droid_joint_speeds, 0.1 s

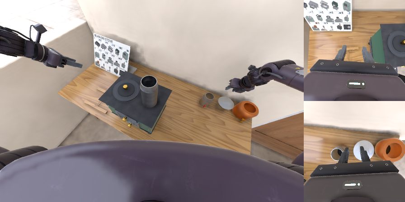R joints 101 70 -125 80 -47 -2 -63, 560 -513 200, 36 -10 -93, -26 -97 1, 34. L joints 113 87 -101 98 -65 17 73, 536 415 399, 51 -35 -79, -55 -83 1, 50. Torso joints 720. Base. Camera 122 3 754, 50 2 -87, 4 -100 0

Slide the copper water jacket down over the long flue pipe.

[-0.51, -0.29, 0.01, -0.43, 0.40, -0.03, 0.37, 0.69, 0.00, 0.01, 0.00, 0.00, 0.00, 0.00, 0.00, 0.55, 0.000, 0.000, 0.000, 0.00]
